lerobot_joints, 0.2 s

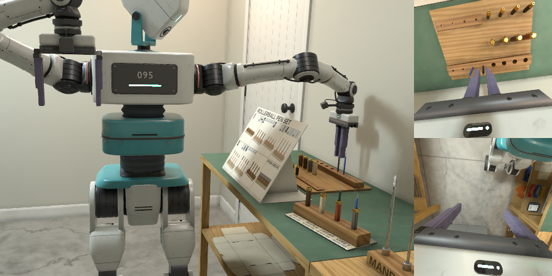R joints 125 49 -90 113 -57 105 -112, 350 -200 351, 0 0 -100, 0 100 0, 128. L joints 118 64 91 64 -113 -72 -31, 6 776 104, 0 0 -100, -100 -7 0, 18. Torso joints 389. Base. Camera 1437 -66 486, -96 20 -21, 20 98 3
{"right_j1.pos": 125.5, "right_j2.pos": 48.7, "right_j3.pos": -89.6, "right_j4.pos": 112.6, "right_j5.pos": -57.2, "right_j6.pos": 105.0, "right_j7.pos": -111.5, "right_grip.pos": 100, "left_j1.pos": 117.5, "left_j2.pos": 64.1, "left_j3.pos": 91.4, "left_j4.pos": 64.3, "left_j5.pos": -113.0, "left_j6.pos": -72.3, "left_j7.pos": -30.7, "left_grip.pos": 14, "t1.pos": 388.9, "forward.pos": 0.0, "left.pos": 0.0, "turn_left.pos": 0.0}

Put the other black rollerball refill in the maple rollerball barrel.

{"right_j1.pos": 125.5, "right_j2.pos": 48.7, "right_j3.pos": -89.6, "right_j4.pos": 112.6, "right_j5.pos": -57.2, "right_j6.pos": 105.0, "right_j7.pos": -111.5, "right_grip.pos": 100, "left_j1.pos": 116.7, "left_j2.pos": 64.7, "left_j3.pos": 93.4, "left_j4.pos": 64.1, "left_j5.pos": -113.3, "left_j6.pos": -70.9, "left_j7.pos": -30.6, "left_grip.pos": 14, "t1.pos": 389.0, "forward.pos": 0.3, "left.pos": 0.0, "turn_left.pos": 0.0}
